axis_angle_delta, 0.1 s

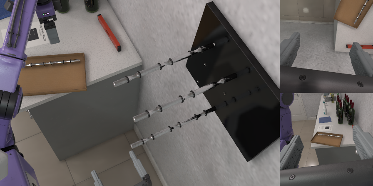R 362 -55 1449, -2 99 -13, 100 3 8, 94. L 366 431 1437, 1 -6 -100, 15 99 -6, 94. Camera 287 -253 2269, 24 39 -89, 89 -44 5

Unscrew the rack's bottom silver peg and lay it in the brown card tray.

right position: 0.4 0.9 -1.4; rotation: -0.64 -0.73 -0.25 12.1
left position: 2.3 -1.5 -0.5; rotation: -0.41 -0.10 -0.91 17.6
